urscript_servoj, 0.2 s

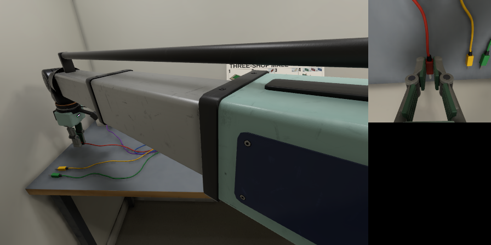R joints 39 86 207 213 3 -82 -38, 754 -549 62, 8 0 -100, 3 100 0, 11. Torso joints 666. Base. Camera 333 -55 421, 6 -87 -49, -100 -5 -3
servoj([0.6756, 1.4951, 0.207, 0.213, 0.0522, -1.4298, -0.6560])
rq_move(226)
set_torso([0.666])
set_base([0.000, 0.000, 0.0000])

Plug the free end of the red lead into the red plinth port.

servoj([0.6989, 1.5153, 0.205, 0.211, 0.0384, -1.4409, -0.4592])
rq_move(255)
set_base([0.000, 0.000, -0.0002])
